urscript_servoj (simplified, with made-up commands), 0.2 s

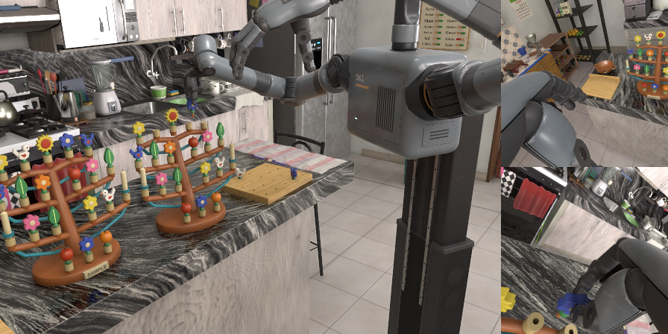R joints 6 67 14 105 26 -112 80, 453 -622 406, 2 -8 -100, 6 -100 8, 2, tips 16 32 123, 24 56 125, 6 44 67, -13 41 59. L joints 78 100 -40 106 119 -73 27, 531 278 641, -2 -34 -94, -96 26 -7, 96, tips 17 13 122, 29 -106 123, 6 -107 125, -18 -107 121. Torso joints 885. Base. Camera 836 969 743, -33 -88 -35, -93 36 -3
right: servoj([0.0979, 1.1703, 0.2384, 1.8337, 0.4590, -1.9476, 1.3975])
right: rq_move(250)
right: set_thumb([0.016, 0.032, 0.123])
right: set_index([0.024, 0.056, 0.125])
right: set_middle([0.006, 0.044, 0.067])
right: set_ring([-0.013, 0.041, 0.059])
left: servoj([1.3642, 1.7434, -0.6947, 1.8516, 2.0801, -1.2822, 0.4717])
left: rq_move(0)
left: set_thumb([0.017, 0.013, 0.122])
left: set_index([0.029, -0.106, 0.123])
left: set_middle([0.006, -0.107, 0.125])
left: set_ring([-0.018, -0.107, 0.121])
set_torso([0.885])
set_base([0.000, 0.000, 0.0000])

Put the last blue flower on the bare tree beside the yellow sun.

right: servoj([0.1932, 1.1753, 0.1442, 1.8128, 0.4667, -1.9822, 1.4549])
right: rq_move(255)
right: set_thumb([0.018, 0.038, 0.122])
right: set_index([0.024, 0.050, 0.123])
right: set_ring([-0.013, 0.041, 0.060])
left: servoj([1.3643, 1.7450, -0.6941, 1.8545, 2.0817, -1.2815, 0.4734])
set_base([0.000, 0.000, 0.0002])
